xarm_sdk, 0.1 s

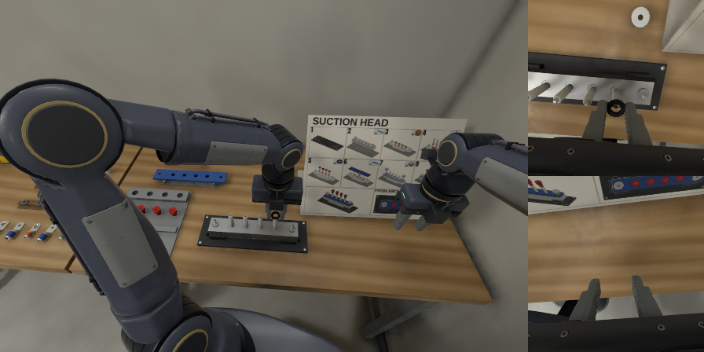R 438 -183 141, 0 0 -100, 29 -96 0, 40. L 378 122 108, 0 0 -100, 28 -96 0, 23. Base. Camera 46 28 632, 63 24 -74, 36 -93 0
right.set_servo_cartesian([438.3, -183.4, 140.8, -180.0, -0.3, 17.1])
right.set_gripper_position(307)
left.set_servo_cartesian([378.2, 122.0, 108.3, 179.9, 0.1, 16.5])
left.set_gripper_position(177)
base.move(0.0, 0.0, 0.0)

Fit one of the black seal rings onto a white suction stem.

right.set_servo_cartesian([438.6, -183.5, 140.6, -180.0, -0.3, 17.1])
left.set_servo_cartesian([378.1, 121.6, 103.8, 180.0, 0.0, 16.4])
left.set_gripper_position(0)
